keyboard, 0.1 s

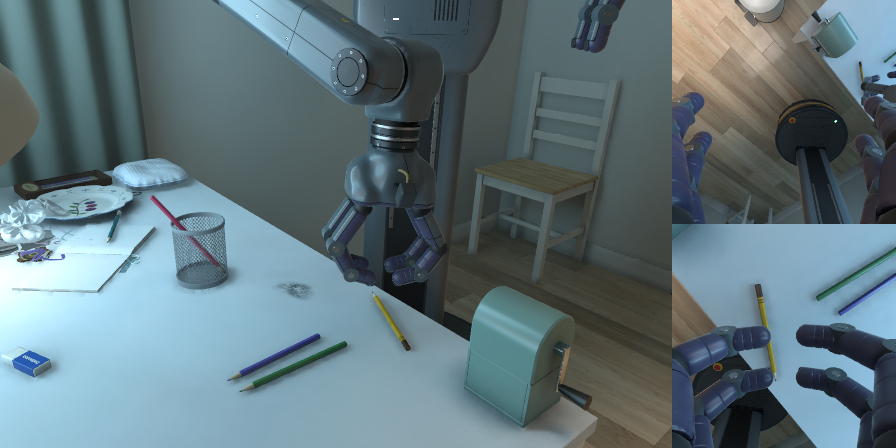R 62 331 612, -6 100 -7, -99 -7 -13, 21, tips 22 -20 155, 22 20 156, -22 20 156, -22 -20 156. L 348 20 557, 0 100 0, -99 0 13, 151, tips 22 88 176, 22 -88 176, -22 -88 176, -22 88 176. Camera 402, 0 38 93, 100 -1 0

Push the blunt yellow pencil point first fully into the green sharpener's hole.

R> d6 f4 s3 i1 q2 l1
